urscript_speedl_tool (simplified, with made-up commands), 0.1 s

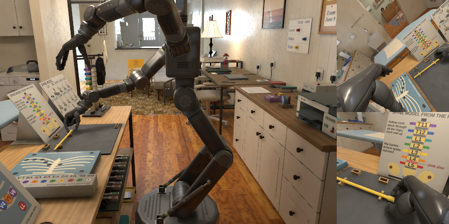R -542 501 1445, 2 87 -50, -100 0 -4, 11, tips 15 28 124, 15 64 125, 7 44 65, -10 41 58, -21 40 53. L -391 129 1174, 0 100 -4, 100 0 -1, 96, tips 15 12 123, 21 -106 124, 4 -106 125, -13 -107 122, -28 -104 102. Base. Camera 1297, 0 27 96, 100 2 0

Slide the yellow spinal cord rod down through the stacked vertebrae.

right: speedl(in_tool([0.051, -0.072, -0.092, 0.00, 0.00, 0.00]), a=5)
right: rq_move(212)
right: set_thumb([0.000, 0.000, 0.000])
right: set_index([0.000, 0.000, 0.000])
right: set_middle([0.000, 0.012, 0.014])
right: set_ring([0.000, 0.000, 0.000])
right: set_little([0.000, 0.000, 0.000])
left: speedl(in_tool([0.000, 0.000, 0.000, 0.00, 0.00, 0.00]), a=5)
left: rq_move(0)
left: set_thumb([0.000, 0.000, 0.000])
left: set_index([0.000, 0.000, 0.000])
left: set_middle([0.000, 0.000, 0.000])
left: set_ring([0.000, 0.000, 0.000])
left: set_little([0.000, 0.000, 0.000])
set_base([0.000, 0.000, 0.00])
